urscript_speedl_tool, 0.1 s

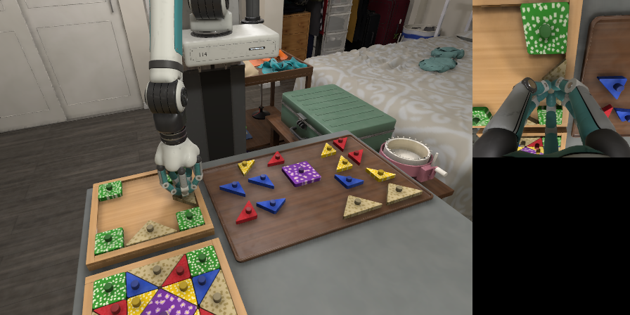R -154 490 564, 0 100 0, 81 0 -59, 9, tips 0 -13 147, 12 -4 147, 7 10 147, -8 10 147, -13 -4 146. Base. Camera 537, -2 58 82, 100 4 0

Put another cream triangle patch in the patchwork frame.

speedl(in_tool([0.001, -0.003, 0.004, 0.00, 0.00, 0.00]), a=5)
rq_move(234)
set_thumb([0.000, -0.010, 0.002])
set_index([0.010, -0.003, 0.003])
set_middle([0.014, 0.006, 0.004])
set_ring([-0.015, 0.008, 0.002])
set_little([0.000, 0.000, 0.000])
set_base([0.000, 0.000, 0.00])
